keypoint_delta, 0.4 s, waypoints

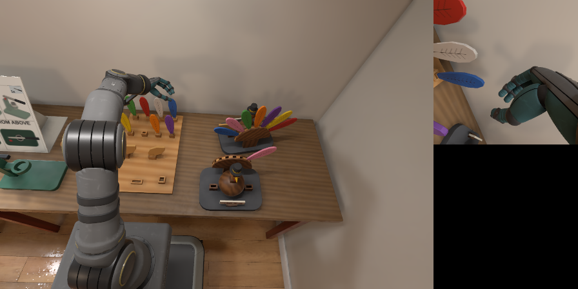R -147 570 575, 67 74 -1, 4 -3 100, 22, tips 13 22 105, 18 57 106, 3 57 106. Base. Camera 770, 5 85 53, 100 -6 0

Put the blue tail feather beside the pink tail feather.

R473530528507493498506495498t500500500i500500500m499500500 B500500500
